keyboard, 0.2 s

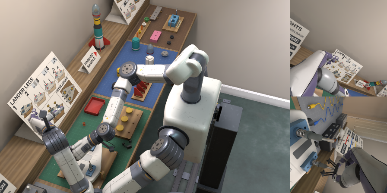R -348 1367 927, -80 52 30, -35 0 -94, 9, tips 15 29 124, 15 63 125, 7 45 63, -10 43 56, -22 41 51. L -369 1006 882, 13 26 96, 96 -26 -6, 96, tips 15 12 123, 21 -106 124, 4 -106 125, -13 -107 122, -28 -104 102. Camera 2364, 1 72 69, 100 -1 0

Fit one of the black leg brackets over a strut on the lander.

R> f4 q1 x9
